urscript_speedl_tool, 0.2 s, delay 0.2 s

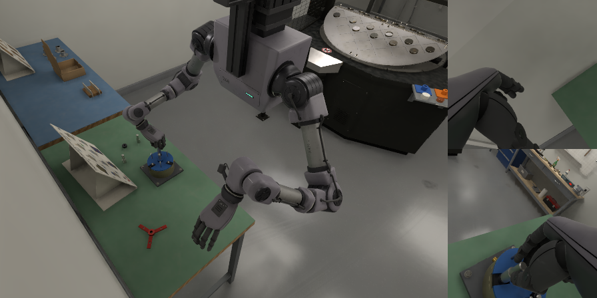R -284 1055 1009, 3 100 -1, 95 -3 -32, 12, tips 15 31 125, 21 59 125, 5 57 126, -11 40 66, -27 38 60. L 2 784 413, 0 100 0, 74 0 68, 96, tips 15 12 123, 26 -105 124, 5 -106 125, -16 -106 122, -40 -102 103. Base. Camera 1193, 4 72 69, 100 -5 0

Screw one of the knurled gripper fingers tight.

speedl(in_tool([0.000, 0.000, 0.000, 0.00, 0.00, 0.00]), a=5) # right
rq_move(255) # right
set_thumb([0.008, 0.027, -0.008]) # right
set_index([0.003, 0.004, -0.004]) # right
set_middle([0.000, 0.005, -0.008]) # right
set_ring([0.000, 0.000, 0.000]) # right
set_little([0.000, 0.000, 0.000]) # right
speedl(in_tool([0.000, 0.000, 0.000, 0.00, 0.00, 0.00]), a=5) # left
rq_move(0) # left
set_thumb([0.000, 0.000, 0.000]) # left
set_index([0.000, 0.000, 0.000]) # left
set_middle([0.000, 0.000, 0.000]) # left
set_ring([0.000, 0.000, 0.000]) # left
set_little([0.000, 0.000, 0.000]) # left
set_base([0.000, 0.000, 0.00])
